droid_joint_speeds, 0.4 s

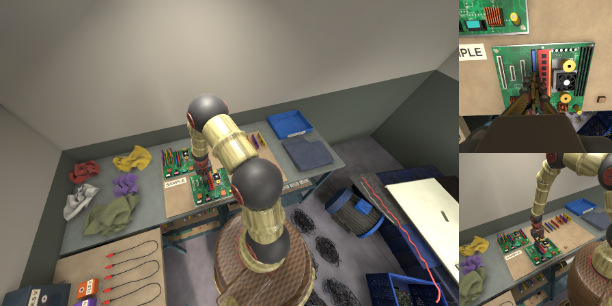R joints 7 25 46 91 0 18 15, 515 -55 71, 0 0 -100, -36 -93 0, 0. Torso joints 413. Base. Camera 33 145 1045, 46 -37 -81, -63 -78 0

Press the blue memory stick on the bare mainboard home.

[-0.02, 0.00, 0.00, -0.01, 0.00, 0.01, 0.02, 1.00, 0.000, 0.000, 0.000, 0.000]
